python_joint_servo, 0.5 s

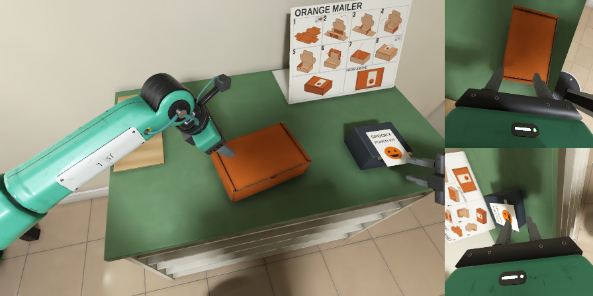R joints 72 102 -99 131 -147 38 -27, 449 -498 94, 67 -6 -74, -73 6 -68, 34. L joints 74 22 -76 92 -97 70 -16, 619 -48 150, 8 -49 -87, -99 -15 0, 65. Torso joints 660. Base. Camera 298 37 612, 54 -14 -83, -26 -97 -1
right.servo_j([1.256, 1.783, -1.735, 2.286, -2.559, 0.670, -0.474])
right.gripper.move(0.034)
left.servo_j([1.298, 0.388, -1.319, 1.597, -1.691, 1.215, -0.274])
left.gripper.move(0.065)
torso.move(0.660)
base.move(0.000, 0.000, 0.000)

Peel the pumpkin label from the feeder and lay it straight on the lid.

right.servo_j([1.255, 1.731, -1.732, 2.247, -2.562, 0.679, -0.459])
left.servo_j([1.296, 0.386, -1.320, 1.593, -1.691, 1.214, -0.277])
